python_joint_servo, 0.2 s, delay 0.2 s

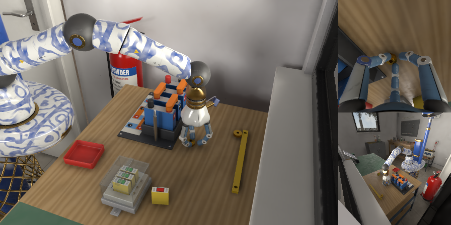R joints -8 59 9 59 -9 62 77, 659 130 19, 1 1 -100, 49 -87 0, 22, tips 0 -18 145, 17 10 145, -17 12 145. Torso joints 482. Base. Camera 825 -585 692, -26 75 -61, 94 33 0
arm.servo_j([-0.134, 1.030, 0.162, 1.021, -0.150, 1.091, 1.343])
arm.gripper.move(0.022)
arm.move_thumb(0.000, -0.018, 0.145)
arm.move_index(0.017, 0.010, 0.145)
arm.move_middle(-0.017, 0.012, 0.145)
torso.move(0.482)
base.move(0.000, 0.000, 0.000)

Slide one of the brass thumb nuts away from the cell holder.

arm.servo_j([-0.136, 1.007, 0.161, 1.052, -0.149, 1.084, 1.348])
arm.gripper.move(0.033)
arm.move_thumb(0.000, -0.025, 0.147)
arm.move_index(0.021, 0.012, 0.146)
arm.move_middle(-0.021, 0.013, 0.146)
